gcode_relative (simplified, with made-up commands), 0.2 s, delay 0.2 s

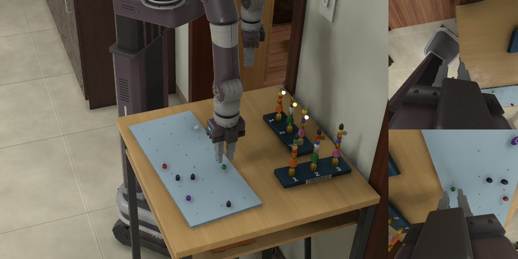R 371 -408 855, 0 0 -100, -65 -76 0, 23. L 256 23 907, -1 1 -100, 48 -88 -1, 26. Camera 889 -1619 1937, -36 71 -60, 89 46 1

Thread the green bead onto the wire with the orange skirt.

T1 G91 G1 X0.0 Y-0.2 Z-12.0
